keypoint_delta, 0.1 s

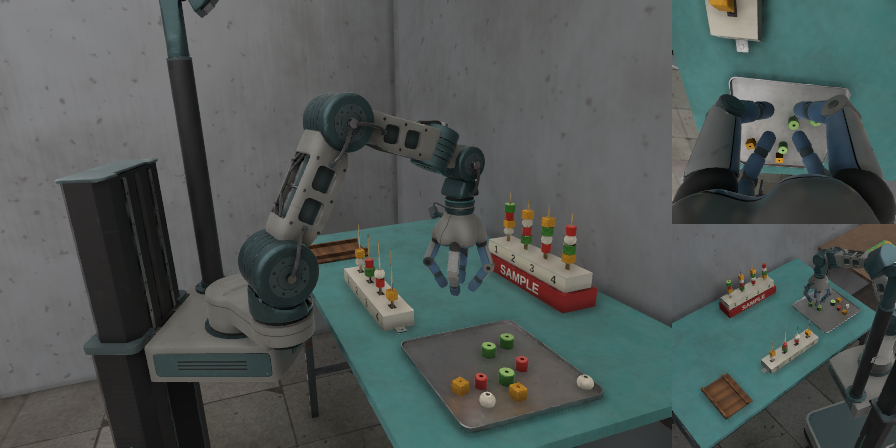R 238 425 905, 0 100 0, 91 0 -41, 42, tips 0 -31 157, 30 0 157, 0 30 157, -31 0 157. Base. Camera 574, -2 29 96, 100 6 0

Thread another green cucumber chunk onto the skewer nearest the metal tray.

R526533466498500502506499498t500500500i499500500m500500500r500500500 B500500500
